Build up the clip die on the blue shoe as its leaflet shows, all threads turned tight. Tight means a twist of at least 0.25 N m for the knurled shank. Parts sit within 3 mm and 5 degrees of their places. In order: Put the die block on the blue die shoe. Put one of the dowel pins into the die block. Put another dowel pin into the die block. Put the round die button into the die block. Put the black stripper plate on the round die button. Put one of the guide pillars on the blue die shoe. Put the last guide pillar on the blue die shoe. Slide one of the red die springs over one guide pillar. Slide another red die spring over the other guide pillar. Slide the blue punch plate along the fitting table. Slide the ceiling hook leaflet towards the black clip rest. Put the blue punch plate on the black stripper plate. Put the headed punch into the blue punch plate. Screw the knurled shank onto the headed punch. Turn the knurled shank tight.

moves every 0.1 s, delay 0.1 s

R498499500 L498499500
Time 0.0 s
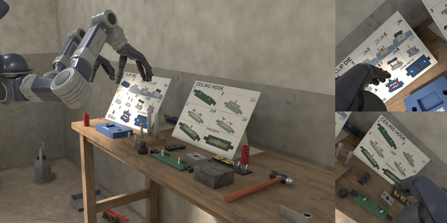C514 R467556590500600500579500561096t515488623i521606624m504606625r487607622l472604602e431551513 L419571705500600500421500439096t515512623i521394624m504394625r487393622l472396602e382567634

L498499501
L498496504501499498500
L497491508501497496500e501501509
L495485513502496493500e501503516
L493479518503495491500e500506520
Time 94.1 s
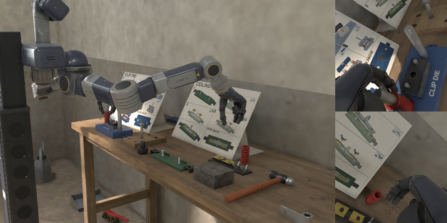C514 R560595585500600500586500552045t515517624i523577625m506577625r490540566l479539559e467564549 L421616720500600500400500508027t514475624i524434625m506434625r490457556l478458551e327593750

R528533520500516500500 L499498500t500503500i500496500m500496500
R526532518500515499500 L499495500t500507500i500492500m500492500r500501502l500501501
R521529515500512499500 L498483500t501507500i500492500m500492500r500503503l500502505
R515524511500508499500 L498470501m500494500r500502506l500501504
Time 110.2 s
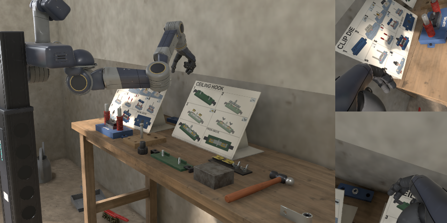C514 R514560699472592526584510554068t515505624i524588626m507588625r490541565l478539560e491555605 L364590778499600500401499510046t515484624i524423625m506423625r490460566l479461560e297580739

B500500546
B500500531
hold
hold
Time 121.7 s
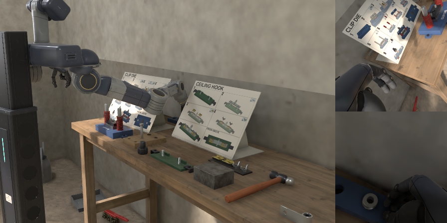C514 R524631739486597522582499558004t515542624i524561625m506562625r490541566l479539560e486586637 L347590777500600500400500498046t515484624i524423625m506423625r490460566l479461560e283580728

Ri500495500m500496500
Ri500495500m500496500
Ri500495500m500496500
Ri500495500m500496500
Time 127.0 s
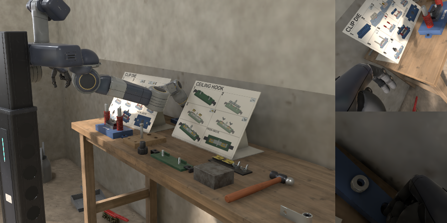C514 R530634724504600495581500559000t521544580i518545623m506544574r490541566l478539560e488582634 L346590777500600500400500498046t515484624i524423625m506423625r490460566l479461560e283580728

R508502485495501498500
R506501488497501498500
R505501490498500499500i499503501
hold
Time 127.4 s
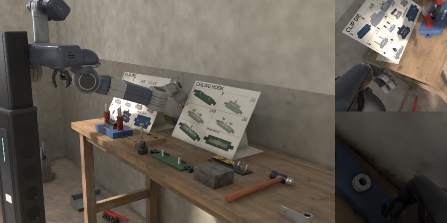C514 R532634720508599490581500558000t521544580i518544623m506544574r490541566l478539560e489582632 L347590777500600500400500498046t515484624i524423625m506423625r490460566l479461560e283580728

R503500495i499503501
Ri499504501
hold
R502499499
R501498502
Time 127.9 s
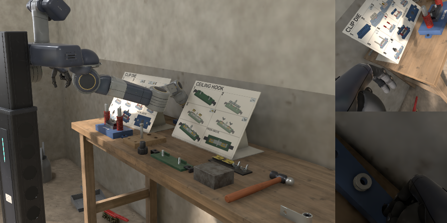C514 R532634719508599489581500559000t521544580i518546624m506544574r490541566l478539560e489582632 L347590777500600500400500498046t515484624i524423625m506423625r490460566l479461560e283580728

R501493502i499505501
R501489501
R499487502503502502500i499505502
R496487505506504505500i499504501
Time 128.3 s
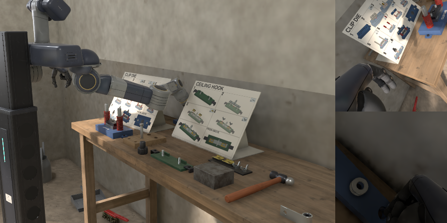C514 R533631720507599489581500558000t521544580i517547624m506544574r490541566l478539560e489581633 L347590777500600500400500498046t515484624i524423625m506423625r490460566l479461560e283580728

R493490507509505508500i500501500e501497501
R491495508510506510500i500498500
R491498508511507509500
R491499508511506509500
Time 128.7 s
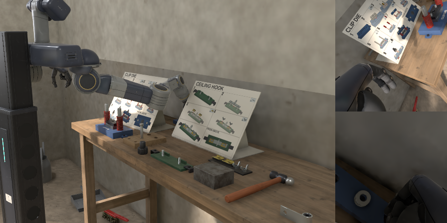C514 R529628725494600503586503551000t521544580i517549625m506544574r490541566l478539560e489580633 L347590777500600500400500498046t515484624i524423625m506423625r490460566l479461560e283580728

R494499504507504506500
hold
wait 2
Rt500501503i499507502m500500502
Rt498495525i499524505m499503518
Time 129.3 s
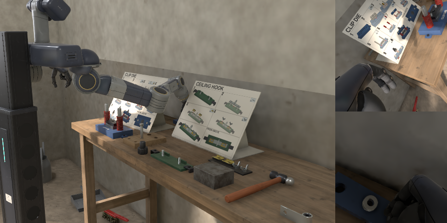C514 R527628727488599511588505547000t521544580i517547624m506544574r490541566l478539560e488583632 L347590777500600500400500498046t515484624i524423625m506423625r490460566l479461560e283580728

Rt496474541i502544503m499522540
Rt495450536i503547499m500544544l501500500
Rt496451517i505534496m501552530
Rt498473502m501535509
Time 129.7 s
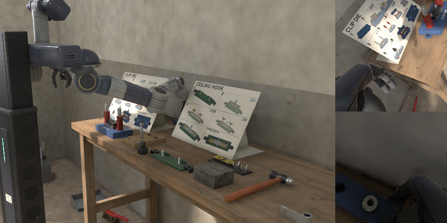C514 R527628727488599511588505547061t516508625i519593628m505576622r490541566l478539559e488583632 L347590777500600500400500498046t515484624i524423625m506423625r490460566l479461560e283580728

Rt499489498i504508498m501519500
Rt500495499m500510499
Rm500506500
hold
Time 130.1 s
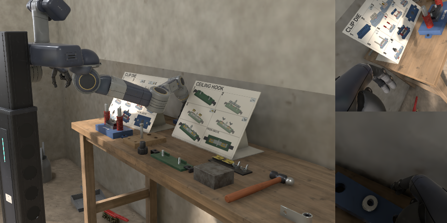C514 R527628727488599511588505547096t515489623i523605625m506604625r490541566l479539560e488583632 L347590777500600500400500498046t515484624i524423625m506423625r490460566l479461560e283580728

Rt500502501i500497501m500498500
R498501503502500500500t500510502i500489501m500489500
R496503507503500500500t500512501i500489500m500488500
R496505509503500500500t500512501i500491499m500489500
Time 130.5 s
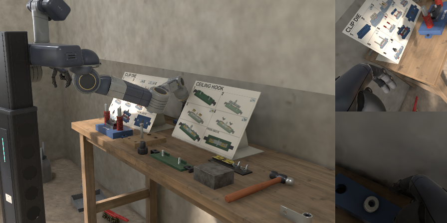C514 R527628728488598513588505547089t515493624i523596626m506598626r490541566l479539560e488583632 L347590777500600500400500498046t515484624i524423625m506423625r490460566l479461560e283580728

R496505509503501500500t500508500i500498499m500495500
R496506509504501500500i500496500m500495500
R496506508504500499500t500503498m500496500
R497507506504500499500t500501500i500494500m500495499
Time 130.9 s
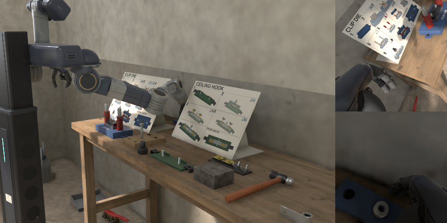C514 R525631733488598518588502547070t515504625i523589625m506590625r490541566l479539560e487585634 L347590777500600500400500498046t515484624i524423625m506423625r490460566l479461560e283580728

R496509505503500500500i500499500m500499500
R497509503t500501500
R499506502
R499504500
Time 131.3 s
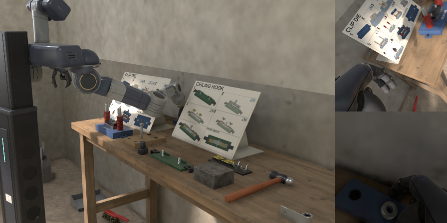C514 R524635735489597521588500547066t515506625i523587625m506588625r490541566l479539560e486588635 L347590777500600500400500498046t515484624i524423625m506423625r490460566l479461560e283580728

hold
hold
Rt500502500i500497500m500497500
R500499498t500504500i500495500m500495500
Rt500504500i500495500
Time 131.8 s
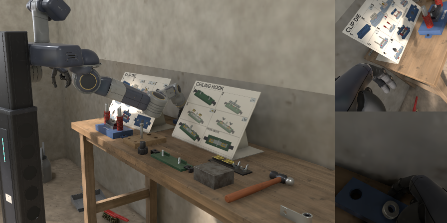C514 R524635735489597521588500547064t515507625i523586625m506587625r490541566l479539560e485588635 L347590777500600500400500498046t515484624i524423625m506423625r490460566l479461560e283580728

Rt500504500i500495500m500495500
Rt500504500i500495500m500495500
Rt500504500i501500500m500495500
Rt500504500i500501500m500501500
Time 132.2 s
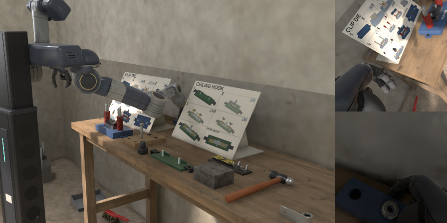C514 R524635735489597521588500547054t515512625i524581625m506581626r490541566l479539560e485588635 L347590777500600500400500498046t515484624i524423625m506423625r490460566l479461560e283580728

Rt500505500i500497500m500497499
Rt501515498i499491499m500491498r500500498l500501498
Rt502525495i499485498m500485496r500500497l501500497
Rt502527494i499485498m500484496r500500497l501501497
Rt502529493i499484498m500483496r500500497l501501497
R500498499r500500497
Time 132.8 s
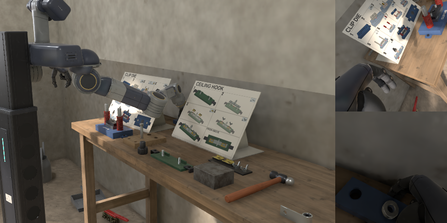C514 R524635735489597521588500547050t516515624i524580625m506580625r490541563l479539557e485588635 L347590777500600500400500498046t515484624i524423625m506423625r490460566l479461560e283580728

R500497499r500500497l500500498
R500496499r500500497l500500498
R500495499
R499493499r500501497l500501498
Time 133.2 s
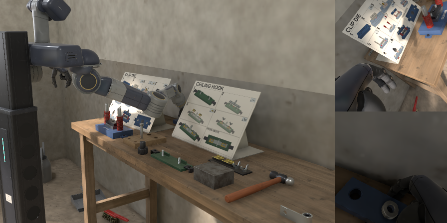C514 R524635735488597521588501547050t516515625i524580625m507580625r490541559l479540554e485588635 L347590777500600500400500498046t515484624i524423625m506423625r490460566l479461560e283580728

R499492499
R500491499
R500490499r500501499l500501499
R499490499
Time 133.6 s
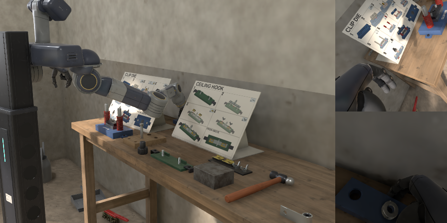C514 R524635735488597520588501547050t515515625i524580625m507580625r490541557l478541552e486588635 L347590777499600500400499498046t515484624i524423625m506423625r490460566l479461560e283580728

hold
hold
R500493498501500500500
hold
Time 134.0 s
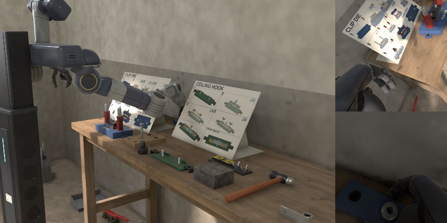C514 R524634735488597521588500547050t514515625i524580625m507580626r490542556l478542551e486588635 L347590777499600500400499498046t515484624i524423625m506423625r490460566l479461560e283580728

R499494498t503522496i499489499m499488497r500501499
R499497499t501508499i500496499m500496499r500501500
R499500499t500499500i500501500m500501500r500499500
Rt500498500i500502500m500502500r500499500
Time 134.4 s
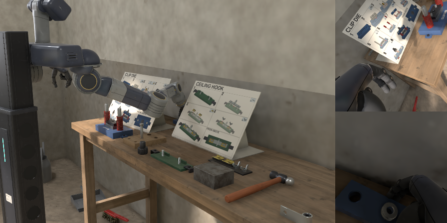C514 R524634735489597522588500547051t514514625i524580625m506580626r490543556l478542551e486588635 L347590777499600500400499498046t515484624i524423625m506423625r490460566l479461560e283580728

R499501499t500498500i500504500m500503500e501496503
R501495498497500502500t500497500i500504500m500504500
R502486497494501503500t501495500i500505500m500505500r500498503l500498504
R503480496493501504500i500502500m500502500r500499506l500499503
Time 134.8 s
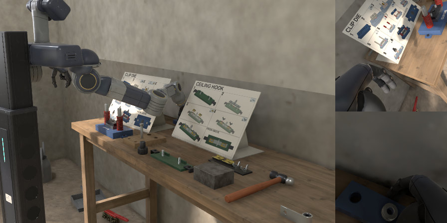C514 R524633735488597520588501547058t514511625i524584625m506584626r490542556l478542551e486586636 L347590777500600500400500498046t515484624i524423625m506423625r490460566l479461560e283580728

R503477496492501505500t501498500l501498505
R502474496492501505500t501500500r500500503l500500503
R501472495493500504500t500501500r500500502l500500503
R501470494494500503500r500500502l500500502
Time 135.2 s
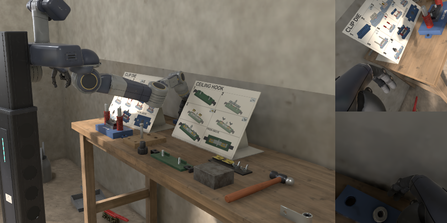C514 R525623734481598509589513545063t515507625i524586625m506586626r490541562l478540556e487578642 L347590777500600500400500498046t515484624i524423625m506423625r490460566l479461560e283580728

R501468493494500502500
R500465492494499501500r500500502l501500501e500475509
R498462491494498499500l501500501e501473508
R497459491495497498500r500500502e500475504
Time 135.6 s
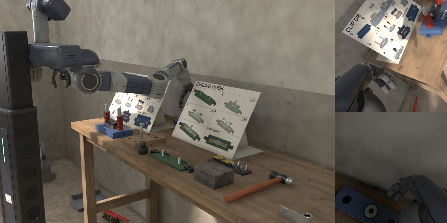C514 R525609731478598500588520544063t515508625i524586625m506586626r491540564l478540558e487568646 L347590777500600500400500498046t515484624i524423625m506423625r490460566l479461560e283580728

R496458490495496497500l500499501e500476503
R494456488495495496500e500475501
R494454486496495495500e501475498
R495453483497495494500
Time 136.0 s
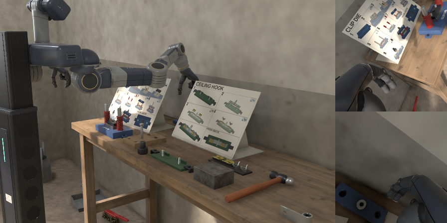C514 R524590727483598491586519547063t515508625i524586625m506586626r491540566l479539560e488557646 L347590777500600500400500498046t515484624i524423625m506423625r490460566l479461560e283580728

R495455479498494493500
R497459475499494493500
R499463474500495494500
R500471478500497496500e502486483
